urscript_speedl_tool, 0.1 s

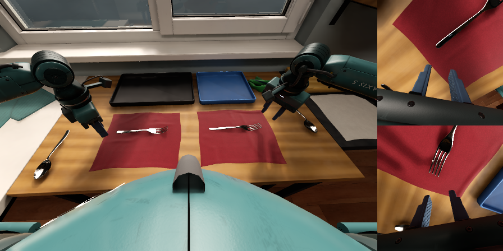R 297 371 354, 5 99 13, -65 -6 76, 34. L -287 368 277, 0 100 -1, 64 0 -77, 34. Base. Head 0 52. Camera 433, 0 78 62, 100 0 0

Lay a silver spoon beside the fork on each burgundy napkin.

speedl(in_tool([-0.077, -0.048, 0.009, -0.09, -0.05, -0.52]), a=5) # right
rq_move(176) # right
speedl(in_tool([-0.080, -0.028, -0.001, 0.02, -0.02, -0.46]), a=5) # left
rq_move(176) # left
set_base([0.000, 0.000, 0.00])
set_head([0.00, 0.00])
